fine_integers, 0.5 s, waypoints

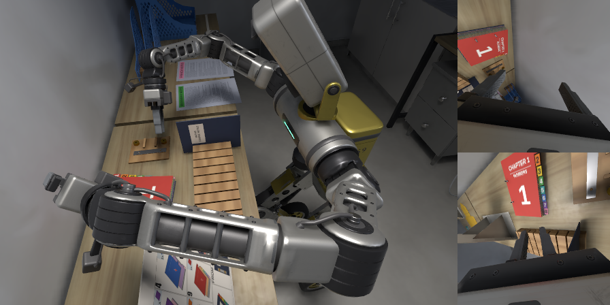R 479 -147 182, 12 56 -82, -12 -81 -57, 25. L 600 163 331, 53 -69 -49, 64 -6 77, 110. Base. Camera 382 503 728, -12 -67 -74, -97 23 -5
47918,-14707,18242,-25232,2024,-1003,2452,59985,16339,33059,17520,11270,953,11000,0,0,0

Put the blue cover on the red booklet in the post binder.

33761,-17597,21728,-31065,1794,-43,2452,59990,16362,33073,17546,11252,945,11000,-17,-7,1
